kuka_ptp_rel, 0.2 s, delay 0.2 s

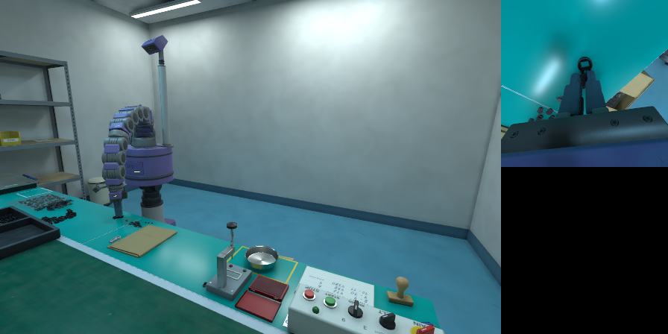R joints -44 26 15 14 -8 15 -105, 584 260 25, 0 0 -100, -81 -58 0, 11. Torso joints 131. Base. Camera 1507 1184 520, -94 -25 -21, -26 97 1

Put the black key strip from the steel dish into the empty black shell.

PTP_REL {A1 0.06, A2 0.08, A3 -0.02, A4 0.02, A5 0.14, A6 -0.10, A7 -0.11}
GRIP(8.3)
